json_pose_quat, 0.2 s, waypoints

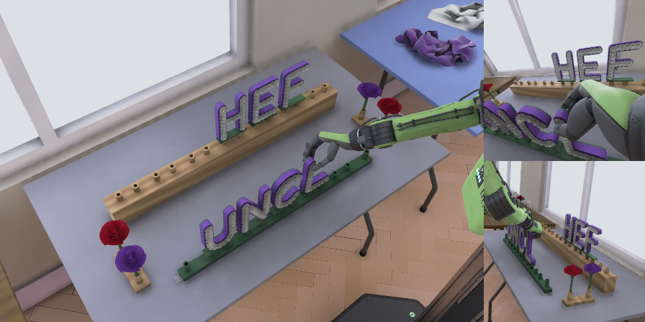R 408 -323 960, 51 47 -72, 69 -73 2, 25, tips 18 24 124, 22 64 126, 4 64 125, -12 60 122. Base. Camera 510 554 2055, 7 -61 -79, -99 -13 1
{"arm": {"position": [0.408, -0.323, 0.960], "rotation": [0.131, -0.860, -0.347, -0.351], "gripper": 0.025, "thumb": [0.018, 0.024, 0.124], "index": [0.022, 0.064, 0.126], "middle": [0.004, 0.064, 0.125], "ring": [-0.012, 0.060, 0.122]}, "base": [0.000, 0.000, 0.000]}

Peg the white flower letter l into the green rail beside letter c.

{"arm": {"position": [0.407, -0.322, 0.959], "rotation": [0.132, -0.861, -0.345, -0.349], "gripper": 0.028, "thumb": [0.018, 0.022, 0.124], "index": [0.022, 0.067, 0.126], "middle": [0.004, 0.067, 0.125], "ring": [-0.012, 0.063, 0.122]}, "base": [0.000, 0.000, 0.001]}
